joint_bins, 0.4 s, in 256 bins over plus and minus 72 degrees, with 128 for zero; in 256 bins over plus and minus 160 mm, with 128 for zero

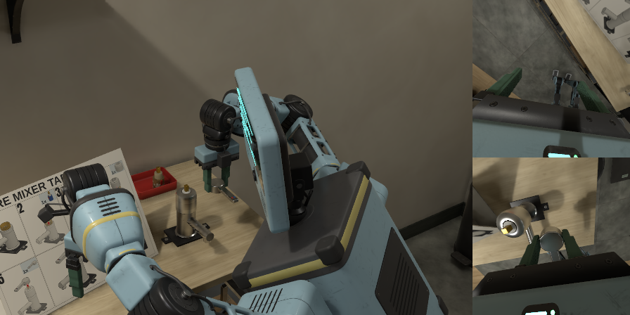R joints 148 53 -81 117 -65 107 -74, 419 -239 163, -1 0 -100, -60 -80 0, 43. L joints 1 136 60 92 128 -101 41, 484 286 258, 0 0 -100, 0 -100 0, 110. Torso joints 267. Base. Camera -88 1168 1157, 26 -81 -52, -94 -33 4

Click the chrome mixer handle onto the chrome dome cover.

132 108 126 97 124 133 117 76 128 128 128 128 128 128 128 255 128 128 128 128
